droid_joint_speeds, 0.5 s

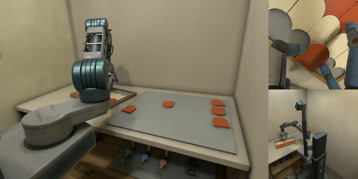R joints 27 -55 46 68 -10 63 -43, 638 187 62, 1 9 -100, 19 98 9, 51, tips 0 -34 157, 98 0 156, 0 36 157, -101 0 155. Torso joints 587. Base. Camera -218 -453 379, 84 43 -33, 43 -90 -5

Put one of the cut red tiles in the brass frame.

[-0.74, 0.66, 0.42, -0.70, -0.15, 0.23, 0.28, 0.78, 0.000, 0.000, 0.000, 0.000, 0.000, 0.000, 0.000, 0.000, 0.000, 0.000, 0.000, 0.000, 0.000, 0.000, 0.000, 0.000]
